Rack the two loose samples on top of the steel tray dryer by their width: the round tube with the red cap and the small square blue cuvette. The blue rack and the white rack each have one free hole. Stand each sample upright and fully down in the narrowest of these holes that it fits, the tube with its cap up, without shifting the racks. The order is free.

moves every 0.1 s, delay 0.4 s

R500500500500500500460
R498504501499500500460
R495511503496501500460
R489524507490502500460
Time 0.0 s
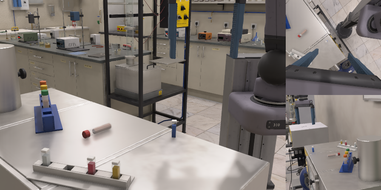C517 R536530418500600500600500503128e594472464

R482537510483503501460
R478546512478505501482
R477549511475505501500
R479546509477505501500
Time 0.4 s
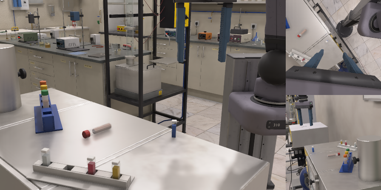C517 R533536419500600493600500502054e596472466

R483542506482504501500
R489531503489503501500
R494521501495501501500
R498511499
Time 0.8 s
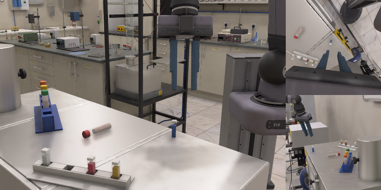C517 R524556424499592460600499494036e597472469

R500504499
R501501500500500500500
hold
R500500500
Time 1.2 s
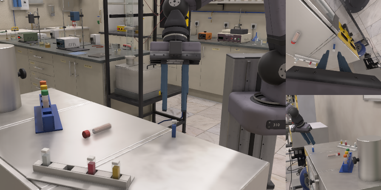C517 R521566424497587450600499492036e592472469

R500502499
R500505498500501500500
R500510496500503500500
R500514495500504500500
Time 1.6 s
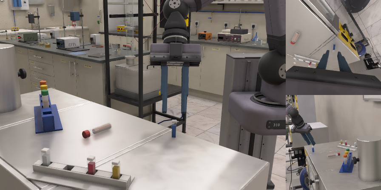C517 R521566424497587450600499492036e592472469

R501516495500503500500
R500515496
R500511497
R500507498
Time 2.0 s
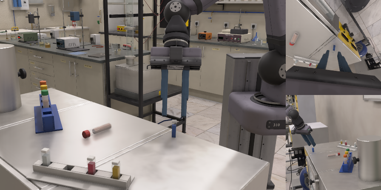C517 R521570423495587450599499489036e591472468

R500503499
hold
hold
R500500500500500500474
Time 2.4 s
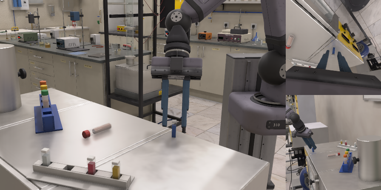C517 R521575421495587450599499488036e589473468

hold
hold
hold
hold
hold
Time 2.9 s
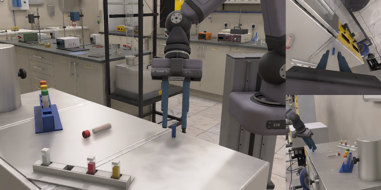C517 R521576421494587450599499488012e589473468

R498495498
R494489495
R484485488
R475484480500501499500
R463485472500503499500
R456487466500504500500
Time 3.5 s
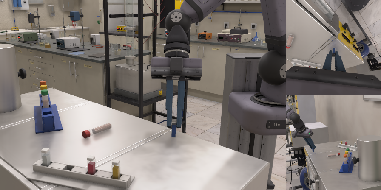C517 R520573420494587450599500488012e589473468

R452490462500505501500
R451492461500506500500
R452495462500506500500
R452497462499506501500
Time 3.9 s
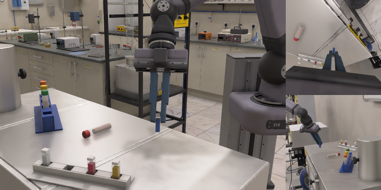C517 R506567409494587451599499484012e578475463

R455499464499506501500
R458501468499506501500
R464504473499504501500
R471505478499503501500
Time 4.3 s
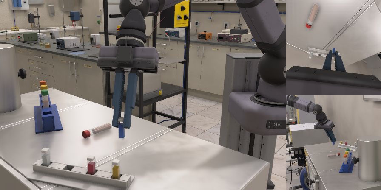C517 R485565393490587452597498476012e561485454

R478505483
R484506487500502501500
R490507492
R495506496
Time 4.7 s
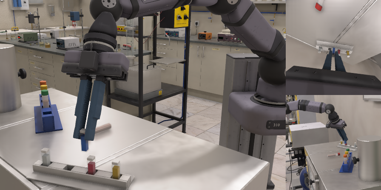C517 R469566381487587453595499470012e548499446

R497503499499500500500
hold
hold
R500500500
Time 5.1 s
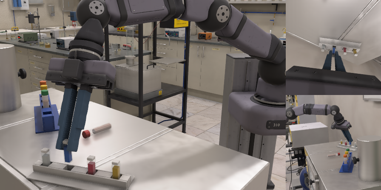C517 R465569377485587454595499469012e544507443

hold
R501500499
R502501498
R502502498500499501500
R502502498
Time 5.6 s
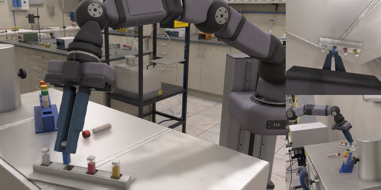C517 R464569377486587453595499469012e543507443

R501503499
R500505499
R500506500
R501506500
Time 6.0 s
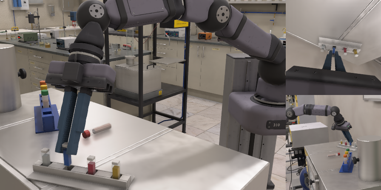C517 R465570376485587453595500469012e544506443

R500505500
R500505500
R500506500
R500506500
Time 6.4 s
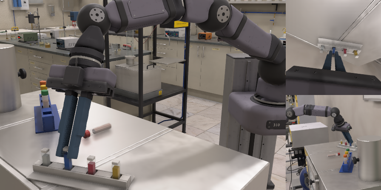C517 R465572376485587453595499469012e544506443

R500504500
R500502500
R500503500
hold
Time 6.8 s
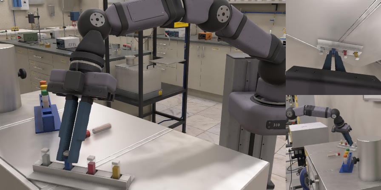C517 R465575376485587453595500470012e544506443

R500500500
hold
hold
hold
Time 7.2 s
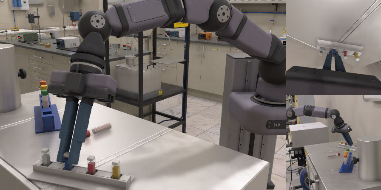C517 R465575376485587452595500469012e544506443

hold
hold
R500500500500500500513
hold
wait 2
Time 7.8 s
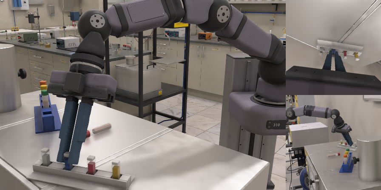C517 R465575376485587453595500469012e544506443

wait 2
R500493503
R501487507499503499500
R502483514499512495500
R503483520499523489500
R502486522498531484500
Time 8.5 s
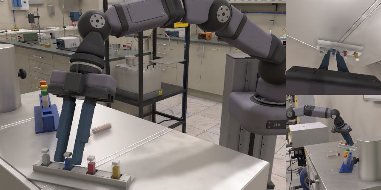C517 R466574376485587453595499470025e544506443

R502492521498535481517
R501495520499537481500
R501496520499538481500
R502497519499538482500
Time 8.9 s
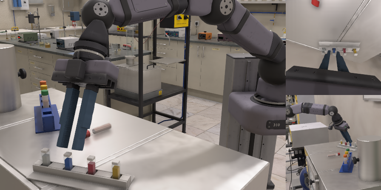C517 R466567383484588455585489448025e547500447

R502498518500538483500
R501499518500539484500
R501500517500539484500
R502500517500539485500
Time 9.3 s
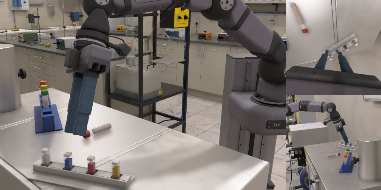C517 R467565391486591462539469413042e548499448

R501501517501540486500
R501501517501540487500
R501502517501541488500
R501502517502541489500
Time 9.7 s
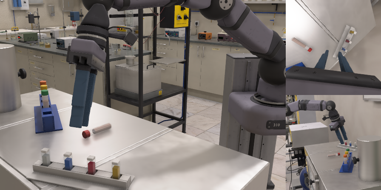C517 R467564399488595470477468408042e547500449

R501502517502541489500
R501503517502541490500
R501504517502541491500
R502504518503541492500
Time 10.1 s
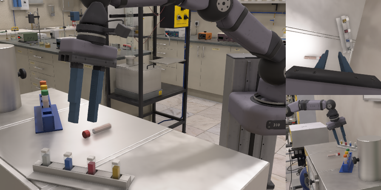C517 R468565406490597478424478439042e546501449

R502505519504541493500
R501507519504540493500
R501508519504539494500
R501508517504534496500
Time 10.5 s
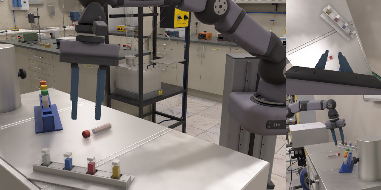C517 R468566414493599487400492494042e544503450

R501508514504527497500
R501509509503516497500
R500509506502507498500
R500506503
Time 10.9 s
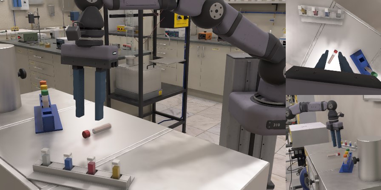C517 R469569422498600496413500550042e542505450

hold
hold
R500500499500500499500
hold
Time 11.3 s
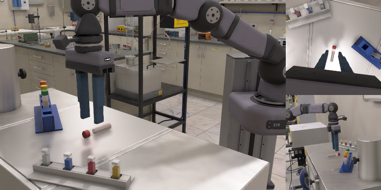C517 R469573426501600500426500567042e541507450

R500500500
hold
hold
R500504500
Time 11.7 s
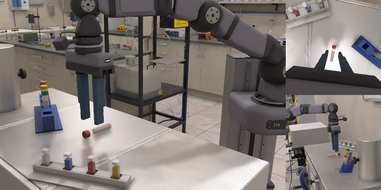C517 R469573426501600500426501567042e540508450

R499508500
R500512500500501501500
R501516500500502501500
R501515499
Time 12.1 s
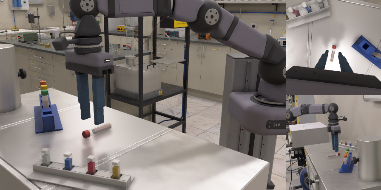C517 R469573426501600500426501567042e540508450

R500513500
R499510500
R499506500
hold
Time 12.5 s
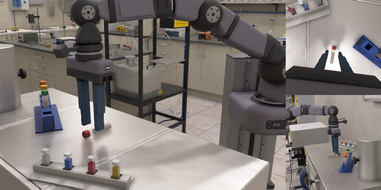C517 R470579426501600500427500568042e541506450

hold
hold
R500500500500501500470
hold
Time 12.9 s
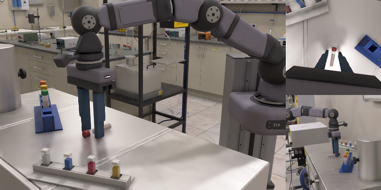C517 R469582426501600500427500568042e541507450

hold
hold
hold
hold
R499494500499500501500
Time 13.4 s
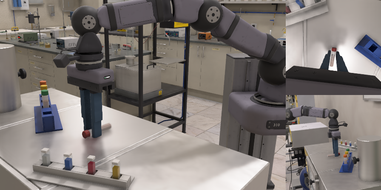C517 R469582426500600500427500569016e541507450

R497488501497499502500
R494482502488497502500
R490480503477494502500
R485478504468491504500
R482477504462490507500
R481477504460493511500
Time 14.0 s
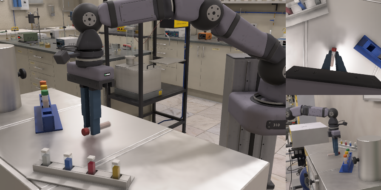C517 R469579426499600496426502568016e542504453

R480478504459496515500
R479478504461502519500
R477479505463508522500
R475478506468514525500
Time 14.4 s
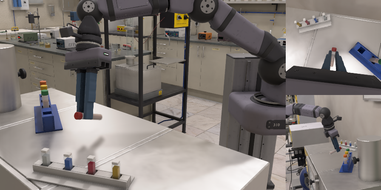C517 R462570427495586450418525551016e542501469

R474479507474519525500
R473481509483522524500
R473484509490523522500
R475488509496520518500
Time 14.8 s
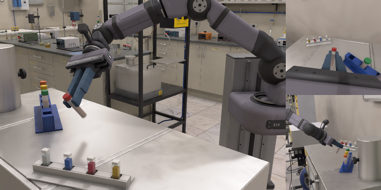C517 R453561429472542414413526541016e543501481

R478494508500517513500
R484500506501510507500
R491505503500504502500
hold
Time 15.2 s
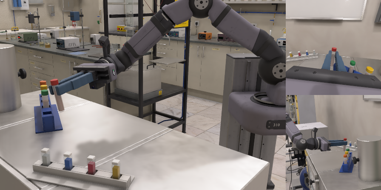C517 R442554433437507423423509563016e544499479

hold
hold
hold
R500501500
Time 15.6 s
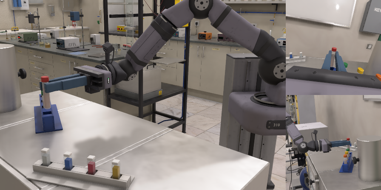C517 R436554435427502431431502573016e543500478

R500502500
R500504499
R500505499
R500505500
